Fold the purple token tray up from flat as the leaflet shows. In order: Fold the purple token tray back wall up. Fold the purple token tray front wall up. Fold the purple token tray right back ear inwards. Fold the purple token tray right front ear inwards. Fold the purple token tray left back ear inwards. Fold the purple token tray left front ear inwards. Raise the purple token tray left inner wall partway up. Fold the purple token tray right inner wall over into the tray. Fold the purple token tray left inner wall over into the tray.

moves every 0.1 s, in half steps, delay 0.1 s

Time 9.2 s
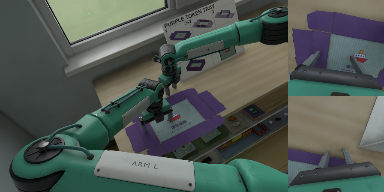C546 R503661402500600506567496574044e594590393 L483662353499600499592501540104e446570277

R512480477 L500514500499498504500
R513466475499500502500
R519458464496508502500
R527460450492516501500
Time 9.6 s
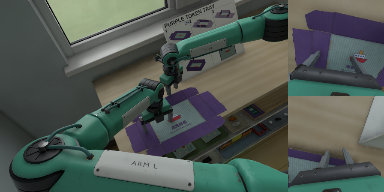C546 R505655398498600506570497571043e598586396 L483662353499600499592501539104e446570277

R537476433488524499500
R546496422490530497500
R547510423494532495500
R546508425495532496500
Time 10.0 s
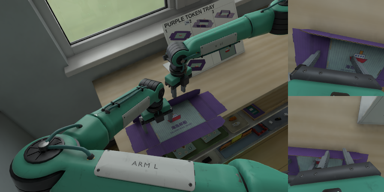C546 R513652384499600501583501556045e604584400 L483662353499600499592501539104e446570277

R544498418497530498500
R541488408497528498500
R539488400498528496500
R541492398498528496500
